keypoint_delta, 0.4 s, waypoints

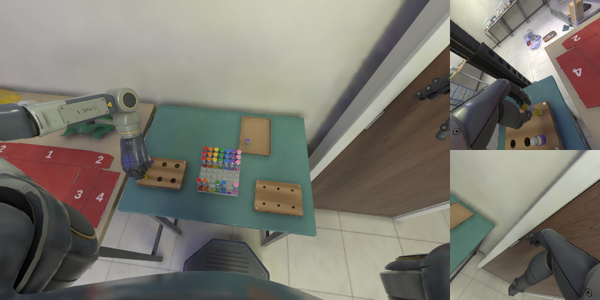R 466 337 299, 0 100 0, 12 0 99, 96, tips 15 -12 123, 21 106 124, 4 106 125, -13 107 122, -28 104 102. L -286 599 282, 1 100 0, -11 0 99, 8, tips 14 -35 124, 23 -59 125, 5 -57 124, -10 -43 56, -22 -42 51. Base. Head 7 59. Camera 1548, 0 86 52, 100 0 0

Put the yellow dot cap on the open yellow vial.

R499500500 L502503500515501486480501514t503483493i498511496m500507497r500500500l501501501 B500501500 E496496
